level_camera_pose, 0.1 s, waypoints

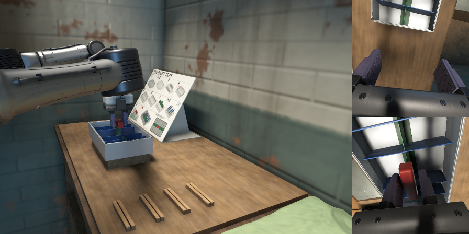R -196 271 924, 0 100 0, 89 0 45, 30. L -307 194 1086, 16 94 -31, -89 0 -46, 94. Camera 1203, 1 26 97, 100 -3 0
R451568481500600500589500545030 L423548522516594469411500454094

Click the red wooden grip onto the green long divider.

R451564481 L423548521
